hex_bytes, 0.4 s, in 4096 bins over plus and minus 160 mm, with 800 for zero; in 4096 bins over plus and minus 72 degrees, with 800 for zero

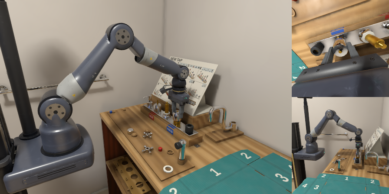R 163 406 867, 0 100 0, -50 0 87, 46. Base. Camera 510, 0 34 94, 100 1 0

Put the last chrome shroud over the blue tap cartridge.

7FA7FB882800800800A23800800800
